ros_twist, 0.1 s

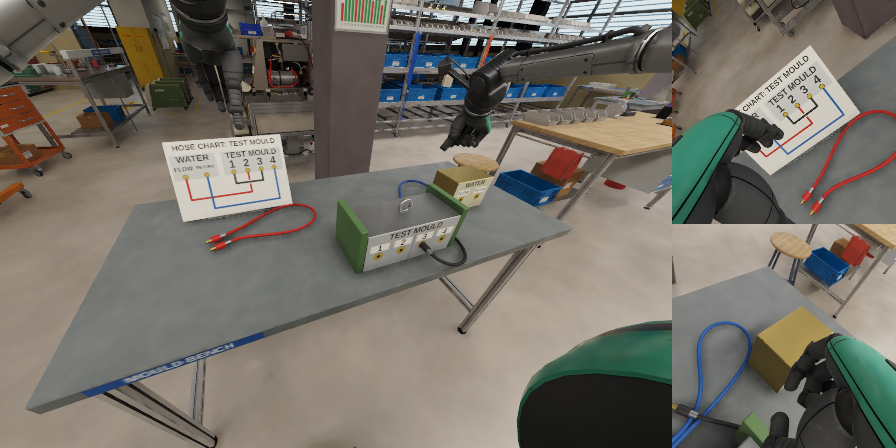R 602 -542 1102, 25 12 -96, 40 -92 -1, 12, tips 18 28 106, 17 66 108, 7 44 75, -10 40 66, -21 39 60. L 610 -21 1211, 0 0 -100, -100 0 0, 96, tips 15 12 123, 21 -106 124, 4 -106 125, -13 -107 122, -28 -104 102. Base. Camera 134 -32 1312, 73 -29 -62, -34 -94 4

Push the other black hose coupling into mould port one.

right_twist: {linear: {x: 0.000, y: 0.000, z: 0.000}, angular: {x: 0.00, y: 0.00, z: 0.00}}
right_gripper: {position: 0.012}
right_thumb: {thumb_x: 0.000, thumb_y: 0.000, thumb_z: 0.000}
right_index: {index_x: 0.000, index_y: 0.000, index_z: 0.000}
right_middle: {middle_x: 0.000, middle_y: 0.000, middle_z: 0.000}
right_ring: {ring_x: 0.000, ring_y: 0.000, ring_z: 0.000}
right_little: {little_x: 0.000, little_y: 0.000, little_z: 0.000}
left_twist: {linear: {x: 0.000, y: 0.000, z: 0.000}, angular: {x: 0.00, y: 0.00, z: 0.00}}
left_gripper: {position: 0.096}
left_thumb: {thumb_x: 0.000, thumb_y: 0.000, thumb_z: 0.000}
left_index: {index_x: 0.000, index_y: 0.000, index_z: 0.000}
left_middle: {middle_x: 0.000, middle_y: 0.000, middle_z: 0.000}
left_ring: {ring_x: 0.000, ring_y: 0.000, ring_z: 0.000}
left_little: {little_x: 0.000, little_y: 0.000, little_z: 0.000}
cmd_vel: {linear: {x: 0.101, y: 0.030}, angular: {z: 0.01}}
